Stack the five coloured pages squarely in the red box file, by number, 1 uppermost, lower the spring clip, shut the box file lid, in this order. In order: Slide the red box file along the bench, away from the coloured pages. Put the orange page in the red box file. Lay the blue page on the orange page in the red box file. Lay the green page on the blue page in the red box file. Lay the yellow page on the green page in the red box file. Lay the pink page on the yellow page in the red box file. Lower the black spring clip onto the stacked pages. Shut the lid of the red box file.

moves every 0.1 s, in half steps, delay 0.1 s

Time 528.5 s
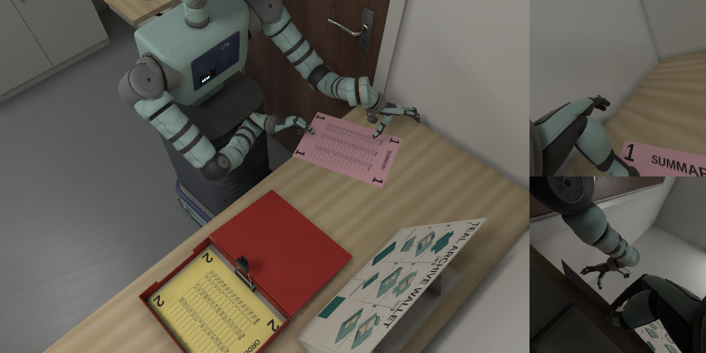C556 R518765470582541461537409481000t513532604i514547605m506536562e443746427 L583748455520595476406513469081t512531589i518390589m504389591e529748518

Rt500505500i501495499
Rt500506500i501494499
Rt500508499
Rt501507498i501493498
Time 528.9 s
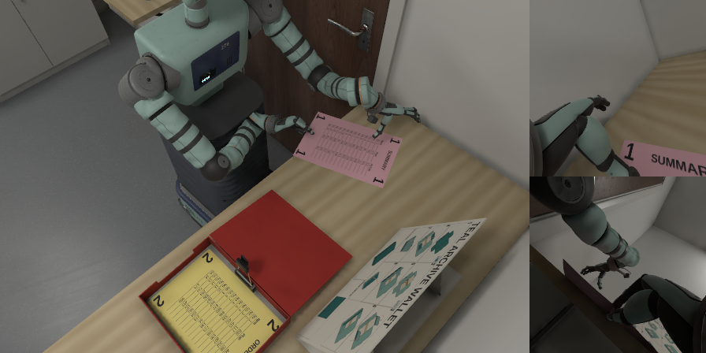C556 R518765470582541461537409481000t512533606i514546606m506536562e443746427 L583748455520595476406513469081t512531589i518390589m504389591e529748518

Rt501509497i502490497m500500498
Rm500500497
hold
Rm500500498
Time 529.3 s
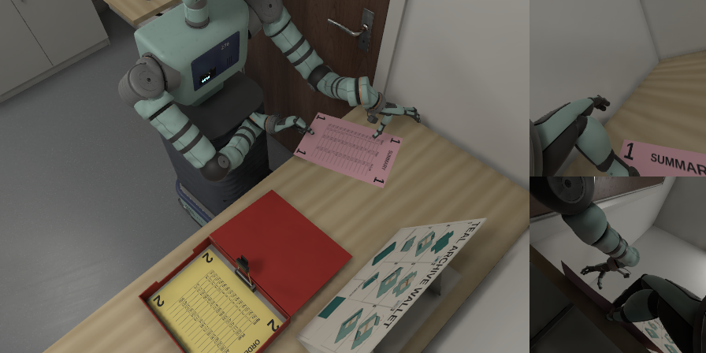C556 R518765470582541461537409481000t513533606i515545606m506537560e443746427 L583748455520595476406513469081t512531589i518390589m504389591e529748518

Ri500491497m500500498
hold
hold
R488480491503504503500e498494489
R479462483505510508500e491494479
